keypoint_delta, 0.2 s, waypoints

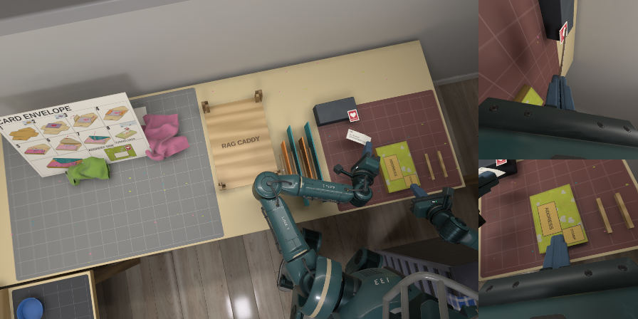R 606 1199 99, -12 75 66, 98 0 18, 0. L 453 1198 246, 32 41 86, 22 -91 35, 0. Base. Camera 2092, 0 99 16, 100 0 0

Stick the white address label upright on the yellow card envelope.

R500500500496500500505500501 L500499491532502485526509483 B500500500
